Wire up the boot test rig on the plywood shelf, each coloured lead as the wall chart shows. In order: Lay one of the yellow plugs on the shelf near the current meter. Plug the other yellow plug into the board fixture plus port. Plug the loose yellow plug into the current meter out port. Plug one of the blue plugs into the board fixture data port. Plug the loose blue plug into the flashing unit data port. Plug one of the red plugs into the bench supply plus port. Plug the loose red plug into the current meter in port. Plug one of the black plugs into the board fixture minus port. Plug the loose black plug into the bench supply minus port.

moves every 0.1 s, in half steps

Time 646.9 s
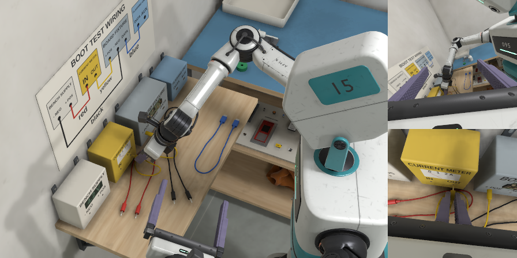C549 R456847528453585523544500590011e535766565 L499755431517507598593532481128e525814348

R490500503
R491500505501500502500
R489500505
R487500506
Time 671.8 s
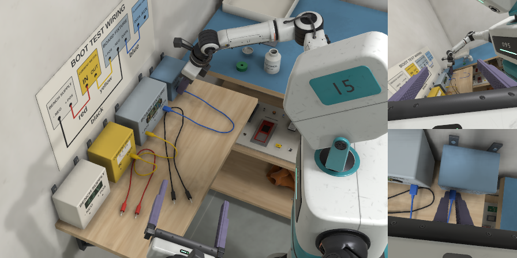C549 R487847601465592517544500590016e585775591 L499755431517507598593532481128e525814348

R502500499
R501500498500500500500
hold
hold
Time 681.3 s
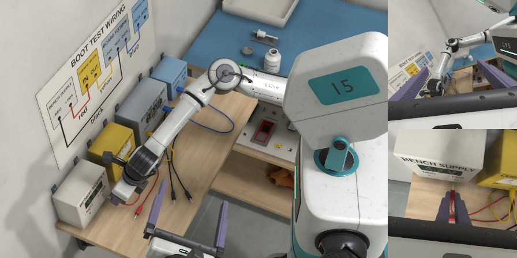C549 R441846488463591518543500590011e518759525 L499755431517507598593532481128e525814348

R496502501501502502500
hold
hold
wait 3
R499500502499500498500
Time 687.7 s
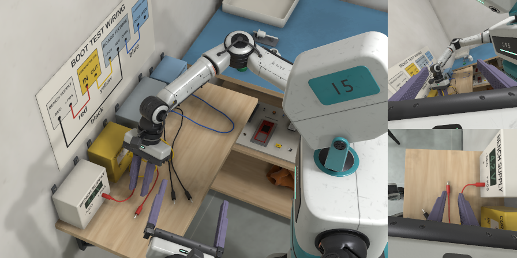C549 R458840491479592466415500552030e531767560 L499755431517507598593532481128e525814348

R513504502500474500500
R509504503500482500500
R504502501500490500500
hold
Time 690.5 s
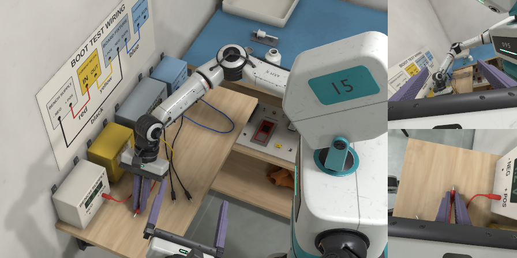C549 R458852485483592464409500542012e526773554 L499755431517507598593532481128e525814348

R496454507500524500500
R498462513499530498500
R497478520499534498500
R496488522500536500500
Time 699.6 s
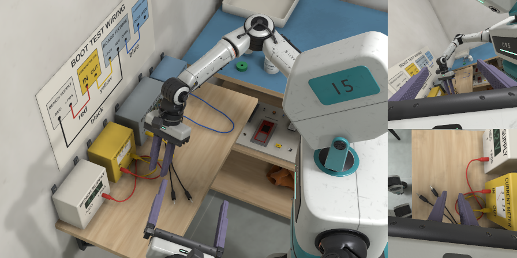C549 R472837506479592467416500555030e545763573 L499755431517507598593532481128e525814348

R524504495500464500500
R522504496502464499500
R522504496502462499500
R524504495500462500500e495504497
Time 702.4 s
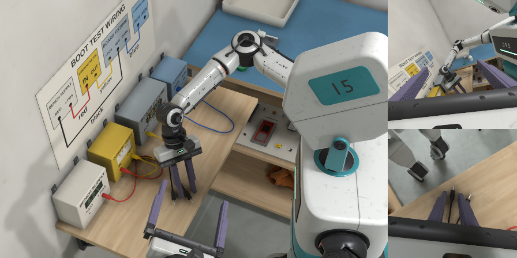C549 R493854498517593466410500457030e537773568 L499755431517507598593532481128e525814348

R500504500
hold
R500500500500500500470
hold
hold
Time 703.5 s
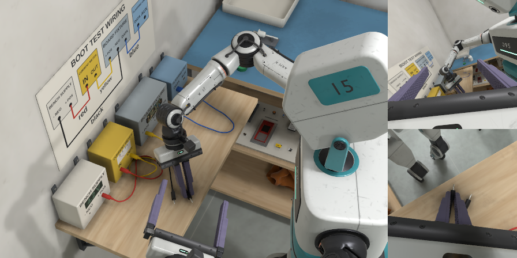C549 R493855498516593466410500457011e537774568 L499755431517507598593532481128e525814348

R498474501500508500500
R497456503500516500500
R496450507500524500500
R495462518500530500500
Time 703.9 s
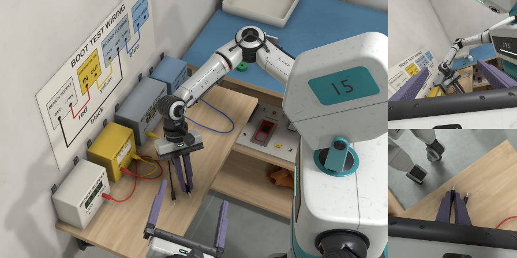C549 R493846499512593465405500467011e540770571 L499755431517507598593532481128e525814348

R492482528500534500500
R491492532500536500500
R491494532500536500500
R491492532500536500500
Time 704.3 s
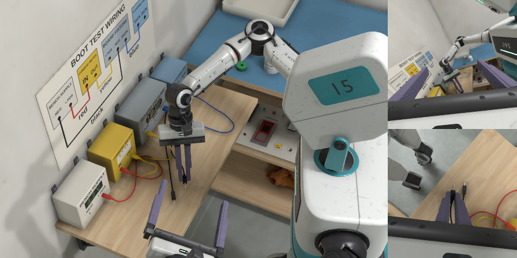C549 R491843505502593463400500494011e547769576 L499755431517507598593532481128e525814348

R491492534500538500500e533492521
R489494534500538500500e533490519
R489494534500536500500
R491494534500536500500
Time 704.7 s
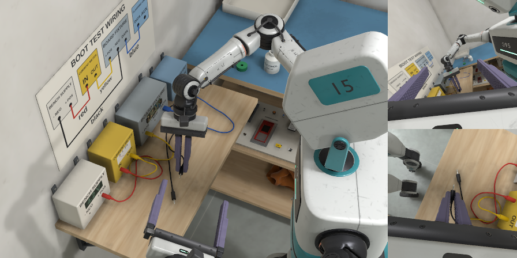C549 R489842512492593464402500522011e554768580 L499755431517507598593532481128e525814348

R491492534500536500500
R492494536502536499500
R492494536502538499500
R489494534500538500500
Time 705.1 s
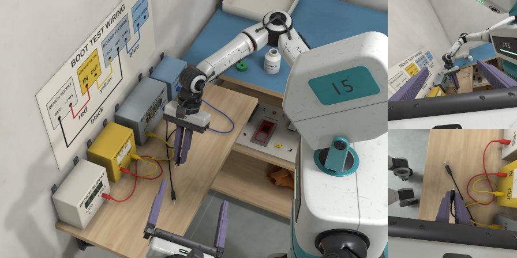C549 R487840520482593468412500548011e561767584 L499755431517507598593532481128e525814348

R491496534500536500500
R492498536500536500500
R492498536500536500500
R492498538500538500500e518492505
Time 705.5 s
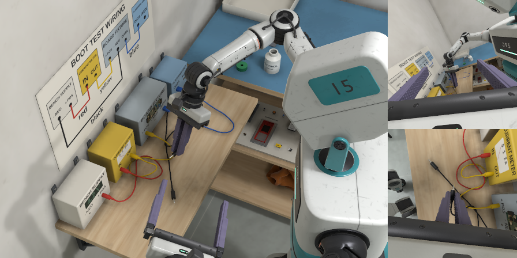C549 R485840528474593473429500570011e566768586 L499755431517507598593532481128e525814348

R492500538502538499500e516494506
R492500536500536500500e514498504
R492502536500536500500
R492502536501536502500
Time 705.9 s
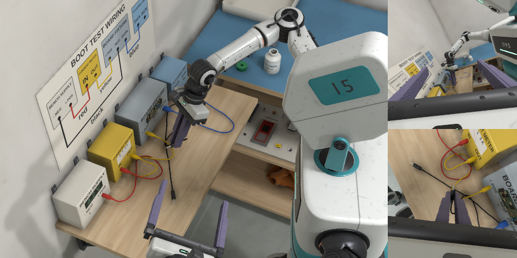C549 R483840536467593482451500587011e569767587 L499755431517507598593532481128e525814348

R494504537502538499500
R494504537502538499500
R492502538500536500500
R492502538500536500500
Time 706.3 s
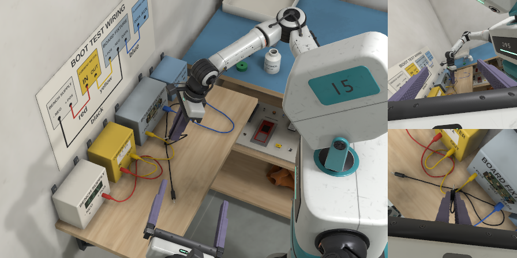C549 R482840544464593492478500597011e570768587 L499755431517507598593532481128e525814348

R494504537500538500500
R494504537502538499500
R494504537502536499500
R494504537500536500500
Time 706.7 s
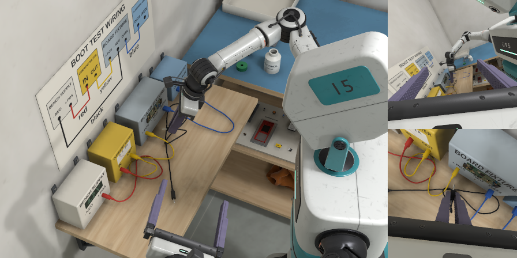C549 R480841552463593502506500600011e570768587 L499755431517507598593532481128e525814348

R496504537501536502500
R495506533501534502500e493490496
R493510527502532499500e486488494
R489516520502528499500
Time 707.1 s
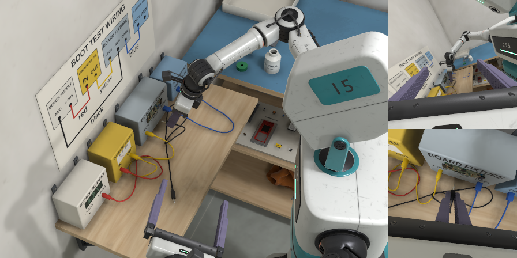C549 R479843559464593512531500595011e568766586 L499755431517507598593532481128e525814348

R488524514500522500500
R486522510500514500500
R488516508500508500500
R493508504
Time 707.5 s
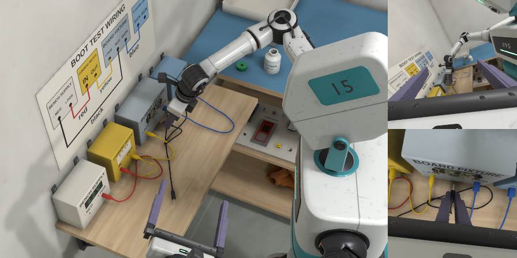C549 R477847562466593516543500590011e564767585 L499755431517507598593532481128e525814348

hold
hold
R498500501
R494500502500502500500
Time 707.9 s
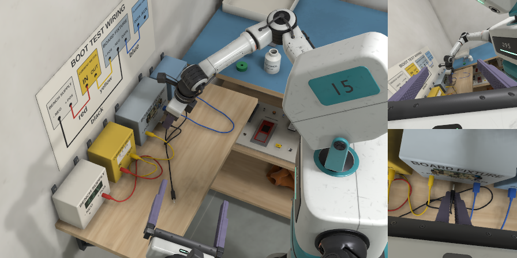C549 R476847562466593516543500590011e564767585 L499755431517507598593532481128e525814348

R493500504
R491500505
R489500505
R489500505
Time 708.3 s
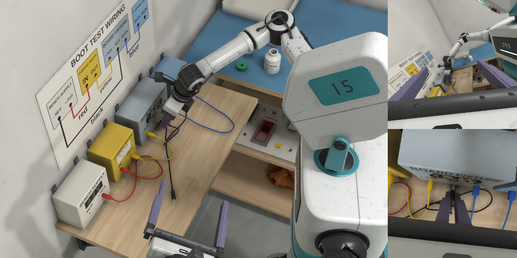C549 R474847563467593517544500590011e562767584 L499755431517507598593532481128e525814348

R491500505
R491500505
R491500505501500502500
R491500505
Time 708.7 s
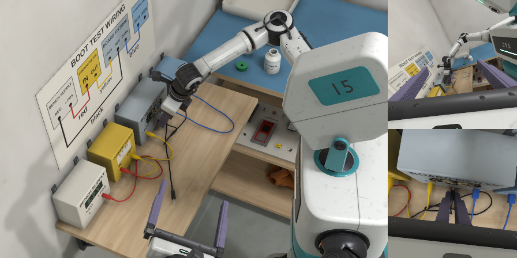C549 R472847564466593516544500590011e561767584 L499755431517507598593532481128e525814348

R489500505
R487500506
R486500508501500504500
R485500506
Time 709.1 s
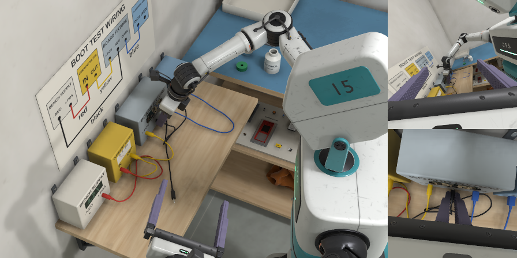C549 R471847564466593516544500590011e560767583 L499755431517507598593532481128e525814348

R484500509
R480500510
R478500511
R476498511502500506500
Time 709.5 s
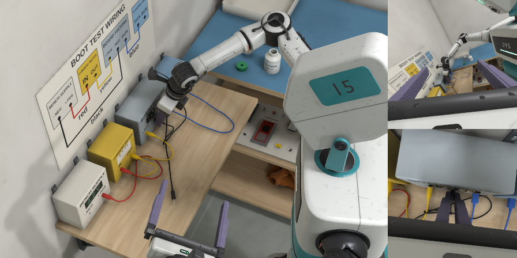C549 R470848565467593516544500590011e559767583 L500755431517507598593532481128e525814348

R478498511
hold
hold
R486500508
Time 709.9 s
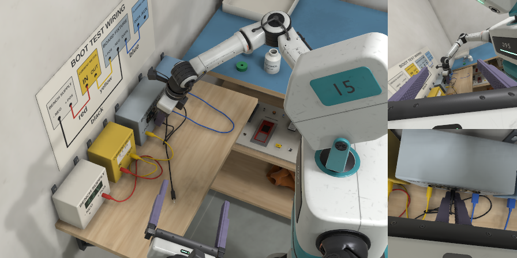C549 R470847565467593516543500590011e559767583 L500755430517507598593532481128e525814348

R493500504501500504500
R498500501
R502500499
R502500499500500500500
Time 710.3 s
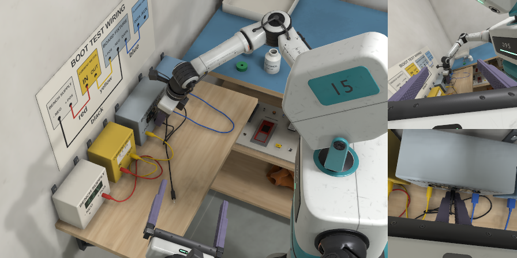C549 R470847565466592516543500590011e560767583 L499755431517507598593532481128e525814348

hold
hold
hold
R504500499500500500519
hold
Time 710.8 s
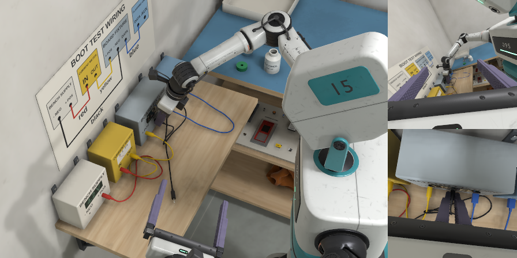C549 R470847565466593516543500590011e560767583 L499755431517507598593532481128e525814348

hold
hold
hold
hold
hold
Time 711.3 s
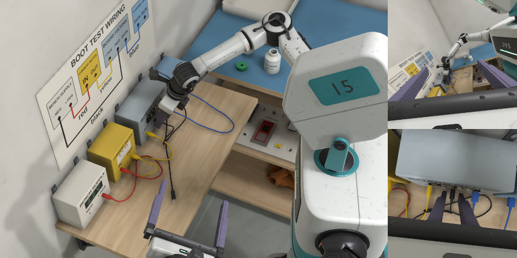C549 R470848565466593516543500590030e560767583 L499755431517507598593532481128e525814348

R501490498
R507478496
R516462489500496500500
R519454480500490500500
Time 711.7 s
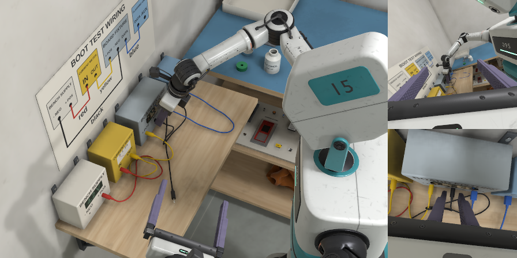C549 R472843564466593516542500591030e562766584 L499755431517507598593532481128e525814348

R513464473501478502500e518486505
R505486467501468502500
R502498466501464502500
R502500464501464502500
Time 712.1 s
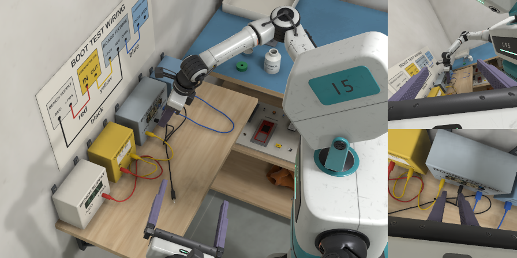C549 R474838557462592509522500597030e566765585 L499755431517507598593532481128e525814348

R502498464501464504500
R502498464499462504500
R500498465499462504500
R502498466499464502500
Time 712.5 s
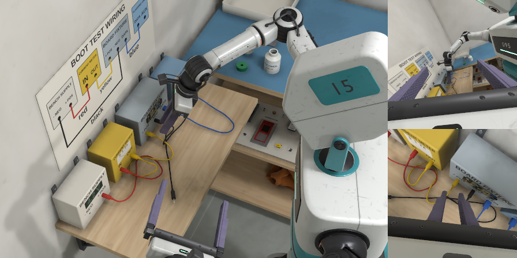C549 R474838549458591498494500600030e568767586 L499755431517507598593532481128e525814348

R502498464499464502500
R502498464499464502500
R504498463499464502500
R504500463499462502500
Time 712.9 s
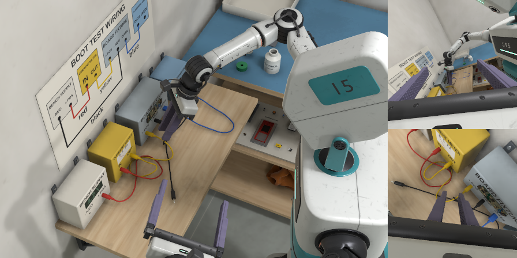C549 R475837541459590486468500595030e568768587 L499755431517507598593532481128e525814348

R504500463499462504500
R502500466497464503500e495496497
R504500465497464503500
R504500465499464502500
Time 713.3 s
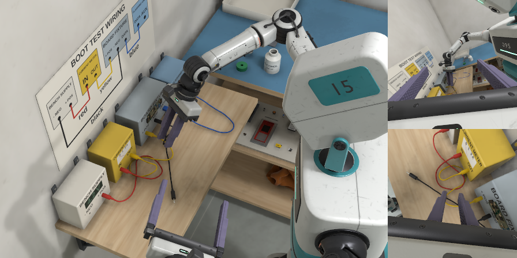C549 R475837534462589473443500582030e567768586 L499755431517507598593532481128e525814348

R506502465499462502500
R504502465497462503500
R504502465496464501500
R506504465496464501500
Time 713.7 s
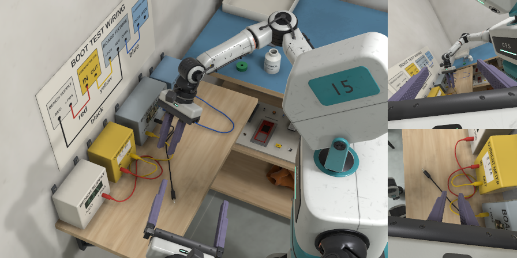C549 R476838526470588462422500563030e563769585 L499755431517507598593532481128e525814348

R508504464497464503500
R506504465497462503500
R507504467498462501500
R507504467498464501500
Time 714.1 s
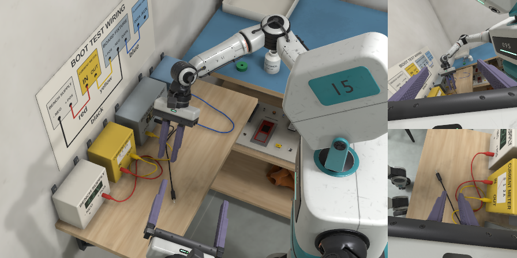C549 R478839518481586453408500538030e558771583 L499755431517507598593532481128e525814348

R507504467496464501500
R507504467496464501500
R509504468496464501500
R509504468496464501500e464500477
